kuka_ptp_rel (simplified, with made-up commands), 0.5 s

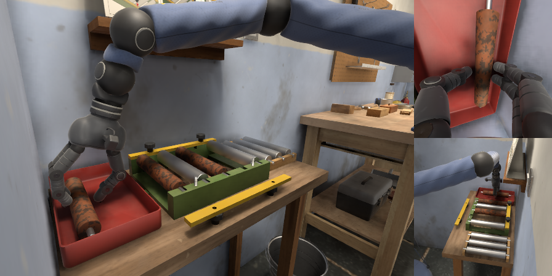R joints 108 3 -110 83 -53 13 105, 842 263 46, 16 30 -94, 31 89 34, 44, tips 0 -35 176, 15 31 178, -15 31 178. Torso joints 516. Base. Camera 391 475 298, 51 -82 -27, -84 -54 2

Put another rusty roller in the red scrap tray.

PTP_REL {A1 5.96, A2 6.31, A3 1.01, A4 8.21, A5 -4.43, A6 3.36, A7 1.30}
GRIP(40.2)
SET_thumb({thumb_x 0.0, thumb_y 2.4, thumb_z -0.2})
SET_index({index_x 0.0, index_y -0.8, index_z 0.0})
SET_middle({middle_x 0.0, middle_y 0.1, middle_z -0.7})
